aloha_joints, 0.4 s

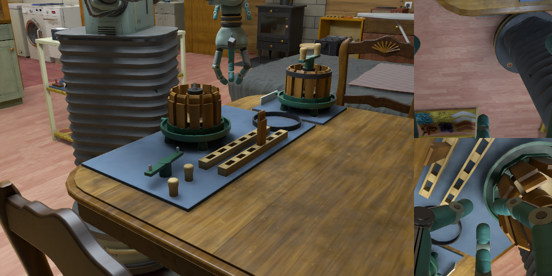R joints 107 56 -111 98 -113 98 30, 500 -352 918, 2 -1 -100, -94 35 -2, 28, tips 0 -22 146, 19 11 146, -19 11 147. L joints 119 44 -99 116 -103 111 -56, 413 197 1044, 0 0 -100, 0 -100 0, 142, tips 0 82 147, 71 -41 147, -71 -41 147. Torso joints 309. Base. Camera 664 -1477 1186, -19 91 -37, 98 20 -1
[2.071, 0.769, -1.733, 2.023, -1.798, 1.934, -0.969, 1.00, 0.000, 0.082, 0.147, 0.071, -0.041, 0.147, -0.071, -0.041, 0.147, 1.865, 0.975, -1.933, 1.704, -1.964, 1.708, 0.531, 0.19, 0.000, -0.022, 0.146, 0.019, 0.011, 0.146, -0.019, 0.011, 0.147, 0.309, 0.000, 0.000, 0.000]

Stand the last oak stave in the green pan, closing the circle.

[2.072, 0.769, -1.733, 2.025, -1.797, 1.934, -0.968, 1.00, 0.000, 0.082, 0.147, 0.071, -0.041, 0.147, -0.071, -0.041, 0.147, 1.722, 0.806, -1.917, 1.230, -1.895, 1.640, 0.352, 0.20, 0.000, -0.022, 0.146, 0.019, 0.010, 0.146, -0.019, 0.011, 0.147, 0.309, 0.000, 0.000, 0.000]
